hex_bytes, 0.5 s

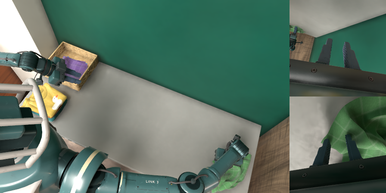R 413 1112 266, 0 100 -1, 97 0 -23, 34. L -254 888 573, 74 66 10, -13 0 99, 25. Base. Camera 1911, 4 88 48, 100 -5 0

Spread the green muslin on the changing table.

801802852800800800C94800800800800800800C5C800800800
